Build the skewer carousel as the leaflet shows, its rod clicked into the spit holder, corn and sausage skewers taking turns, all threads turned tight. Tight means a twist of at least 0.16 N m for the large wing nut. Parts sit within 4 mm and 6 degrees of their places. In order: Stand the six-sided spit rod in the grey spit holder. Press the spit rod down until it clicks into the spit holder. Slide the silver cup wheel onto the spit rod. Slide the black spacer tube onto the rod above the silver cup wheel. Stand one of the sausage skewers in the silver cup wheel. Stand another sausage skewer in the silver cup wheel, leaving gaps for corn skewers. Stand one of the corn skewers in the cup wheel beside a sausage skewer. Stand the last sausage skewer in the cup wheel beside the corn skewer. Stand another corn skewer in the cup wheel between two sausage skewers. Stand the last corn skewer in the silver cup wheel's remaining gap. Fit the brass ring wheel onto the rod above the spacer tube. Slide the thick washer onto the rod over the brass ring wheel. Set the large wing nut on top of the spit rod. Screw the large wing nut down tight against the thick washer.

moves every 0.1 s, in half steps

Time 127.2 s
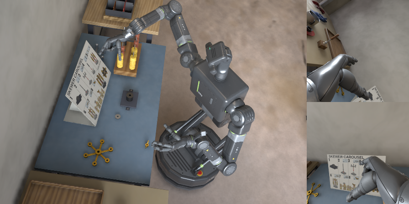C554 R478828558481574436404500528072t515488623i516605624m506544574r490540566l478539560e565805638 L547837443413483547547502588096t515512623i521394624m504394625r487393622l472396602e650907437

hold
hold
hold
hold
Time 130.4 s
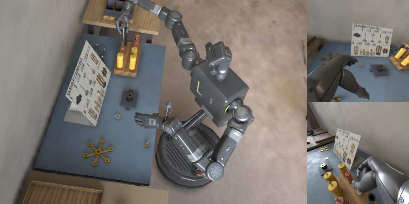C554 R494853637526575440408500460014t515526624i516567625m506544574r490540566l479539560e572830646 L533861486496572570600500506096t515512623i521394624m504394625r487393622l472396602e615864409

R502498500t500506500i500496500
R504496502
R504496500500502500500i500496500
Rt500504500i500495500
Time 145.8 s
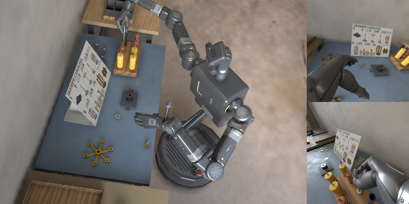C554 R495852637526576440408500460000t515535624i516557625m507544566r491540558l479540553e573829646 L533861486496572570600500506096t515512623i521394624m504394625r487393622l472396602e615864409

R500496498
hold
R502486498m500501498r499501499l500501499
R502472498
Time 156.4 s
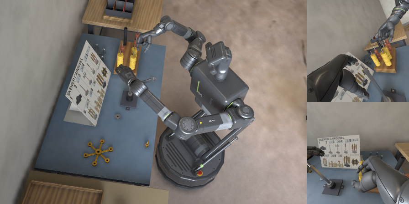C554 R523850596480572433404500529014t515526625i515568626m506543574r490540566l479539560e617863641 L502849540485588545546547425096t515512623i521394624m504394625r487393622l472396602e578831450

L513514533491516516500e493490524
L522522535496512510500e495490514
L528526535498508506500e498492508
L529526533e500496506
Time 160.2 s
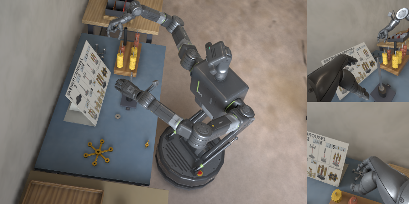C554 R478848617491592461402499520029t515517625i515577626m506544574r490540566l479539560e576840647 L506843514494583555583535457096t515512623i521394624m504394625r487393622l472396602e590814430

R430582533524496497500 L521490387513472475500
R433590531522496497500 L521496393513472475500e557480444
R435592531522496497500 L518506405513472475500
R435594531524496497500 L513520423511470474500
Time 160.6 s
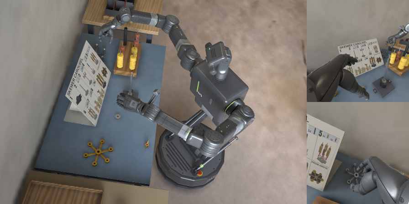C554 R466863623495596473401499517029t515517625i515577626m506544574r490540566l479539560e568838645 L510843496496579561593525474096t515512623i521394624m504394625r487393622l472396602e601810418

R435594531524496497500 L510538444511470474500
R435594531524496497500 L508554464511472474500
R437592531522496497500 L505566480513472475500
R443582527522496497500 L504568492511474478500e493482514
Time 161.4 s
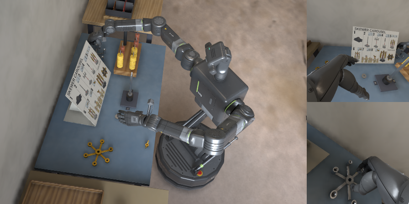C554 R446891633500600496401500512029t515517625i515577626m506544574r490540566l479539560e549835636 L511861488496572569600500506096t515512623i521394624m504394625r487393622l472396602e604806418

hold
hold
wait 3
R506496500 L504496500
R508496500
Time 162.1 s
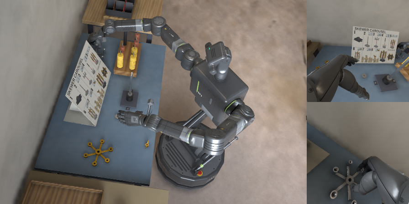C554 R446892633500600497401500512029t515517625i515577626m506544574r490540566l479539560e549835636 L511861488496572569600500506096t515512623i521394624m504394625r487393622l472396602e604806418

L504496500
R504496500
hold
hold
R504508500494500502500
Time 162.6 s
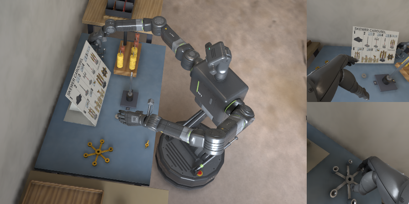C554 R447892633500600496401500512029t515517625i515577626m506544574r490540566l479539560e549835636 L511861488496572569600500506096t515512623i521394624m504394625r487393622l472396602e604806418

R504522500488498501500
R506538504482498501500
R506544504480498503500
R504542504486500503500
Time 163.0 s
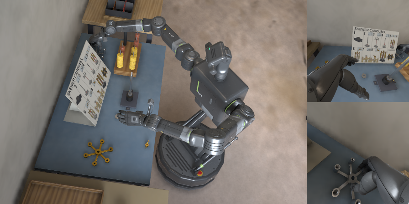C554 R447897633499599488401501511029t515517625i515577626m506544574r490540566l479539560e549835636 L511861488496572569600500506096t515512623i521394624m504394625r487393622l472396602e604806418

R502536500
R502526498498500500500
R504516500
R504506500
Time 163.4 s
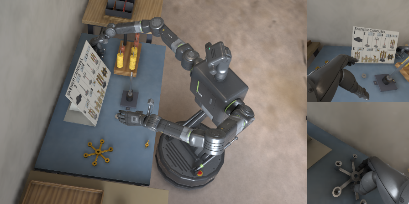C554 R447905634498599483401500511029t515517625i515577626m506544574r490540566l479539560e547836635 L511861488496572569600500506096t515512623i521394624m504394625r487393622l472396602e604806418

hold
hold
hold
R502498498t500504500i500496500
Rt500506500i500494500
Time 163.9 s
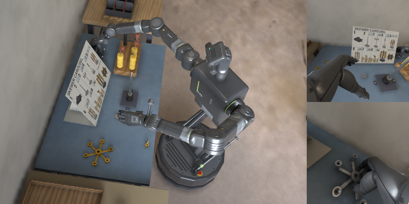C554 R447905634498598483401500511028t515517625i515577626m506544574r490540566l479539560e547836634 L511861488496572569600500506096t515512623i521394624m504394625r487393622l472396602e604806418

hold
Rt500506500i500494500
R504500498t499505500i499494500
Rt499505500i499494500
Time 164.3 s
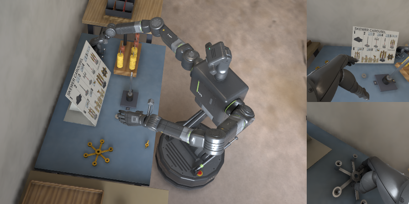C554 R447905633498598483401500511020t515522625i515570626m506543574r490540566l479539560e547836634 L511861488496572569600500506096t515512623i521394624m504394625r487393622l472396602e604806418

Rt499506499i500493499
Rt500502499i501491499
Ri501493499
R504500500t500511498i501488497m500500499r500500499l500500499
Rt501522495i502481494m500500497r500500497l500500497
Rt502529492i504474491l501500497
R504494500m500500497r500500497
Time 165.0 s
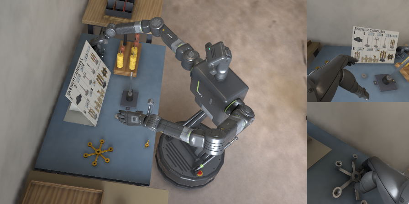C554 R447905633498598483401500511017t515524625i515567626m506544572r490540563l479539557e547836634 L511861488496572569600500506096t515512623i521394624m504394625r487393622l472396602e604806418

R504488500m500500497r500500497l501501497
R504476500t502523493i504478492m500500497
R504458498t501516496i502485496m500500497r500500497
R504428498t501518495i502483495m500500497r499500497l500500498
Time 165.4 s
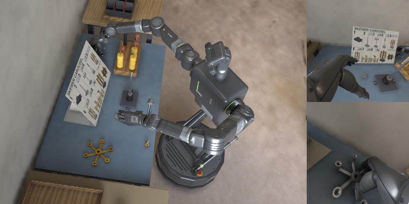C554 R447902634499599483401500511016t515524625i515567626m506544568r491540560l479540555e548836635 L511861488496572569600500506096t515512623i521394624m504394625r487393622l472396602e604806418

R502402498t501515496i502485495m500500497l500500498
R502386498t502518496i503482495m500500497r500501497l500500498
R502384498t502520495i503480494m500500497r500501498l500501498
R504384498t502523494i503478493m500501498
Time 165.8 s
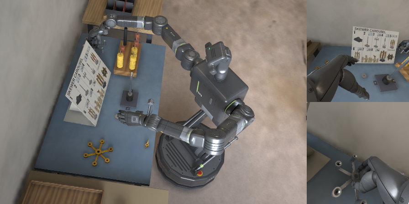C554 R447882634498599483401500511016t515524625i515567626m506544565r490541557l479540552e551835637 L511861488496572569600500506096t515512623i521394624m504394625r487393622l472396602e604806418

R502384498t502525492i504475491m500501498r500501499
R504386496t502526492i504474491l500501499
R508392492500498500500t503527492r500501499
R521404483500494500500r499501499
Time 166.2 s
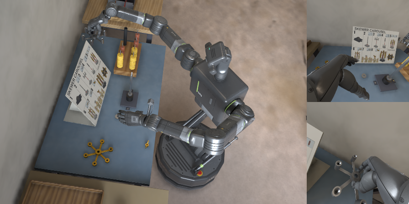C554 R448861633498599483401500511016t515525625i515567626m506545563r490542556l478542551e548833635 L511861488496572569600500506096t515512623i521394624m504394625r487393622l472396602e604806418

R533418469500488500500
R552438452500482500500
R567456441500476500500e529512521
R579470427500472500500e537518526
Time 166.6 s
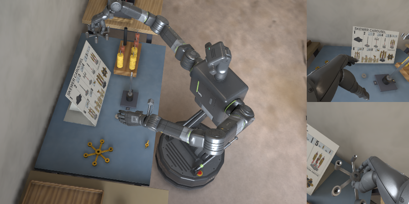C554 R456848625500599483400500500016t516525625i514567626m506545563r490542556l478542551e551834637 L511861488496572569600500506096t515512623i521394624m504394625r487393622l472396602e604806418

R586478420498470500500e539522524
R590482416498468500500e539518522
R592486416498466498500e535518518
R590486414498466498500e529516513
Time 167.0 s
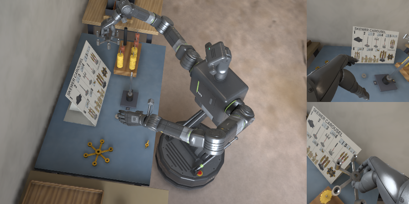C554 R473845610503599483402499479016t516525625i515567626m506545563r490542556l478542551e559837641 L511861488496572569600500506096t515512623i521394624m504394625r487393622l472396602e604806418

R590486412498466498500e524516511
R588484412500468500500
R586484410500466500500t502526491i505473490r500501500
R576482405498466498500
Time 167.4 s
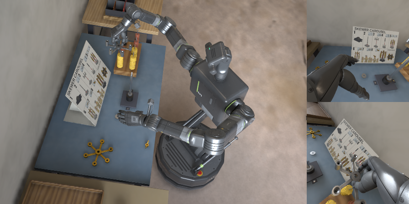C554 R490842593506599485409499458016t516525625i515567626m506545563r490543556l478542551e563840643 L511861488496572569600500506096t515512623i521394624m504394625r487393622l472396602e604806418

R564482401498466498500
R553478390498466498500
R545478384498468498500
R537478384498468498500
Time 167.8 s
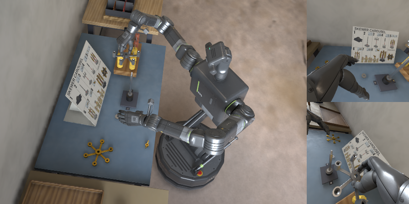C554 R501839572510599487420500439016t516525624i516567626m506545563r490543556l478542551e557837640 L511861488496572569600500506096t515512623i521394624m504394625r487393622l472396602e603806418

R533478383500468500500
R531476385500468500500
R529478393498472500500
R522482419498478500500
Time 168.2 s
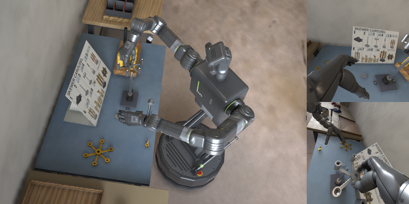C554 R506835550513599489435500424016t516525624i516567626m506545563r490543556l478542551e544831632 L511861488496572569600500506096t515512623i521394624m504394625r487393622l472396602e603806418

R516488447498484500500
R509492474
hold
hold
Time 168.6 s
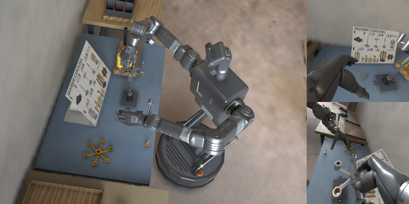C554 R508834543514598489440500420016t516525624i516567626m506545563r490543556l478542551e540829629 L511861488496572569600500506096t515512623i521394624m504394625r487393622l472396602e603805418

hold
hold
R504500498
R504506498
